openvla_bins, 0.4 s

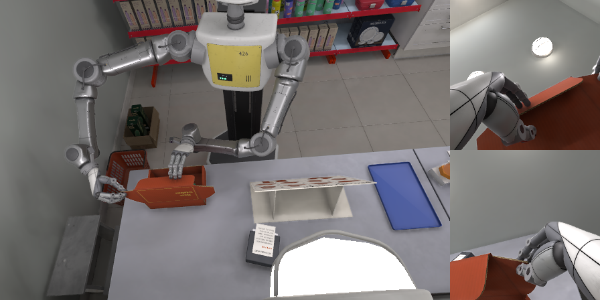R -401 170 974, 87 34 36, -12 85 -51, 0, tips 17 43 133, 27 56 134, 6 57 134, -11 58 130. L -202 105 1002, -12 98 -15, 5 15 99, 40, tips 14 -25 134, 25 -78 136, 5 -85 135, -11 -82 130. Base. Camera 1886, -7 -52 -85

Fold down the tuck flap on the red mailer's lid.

128 128 128 128 128 128 0 128 128 128 127 126 127 128 128 128 128 128 128 130 94 92 160 124 129 87 128 128 128 128 128 128 129 132 129 128 129 128 128 128 128
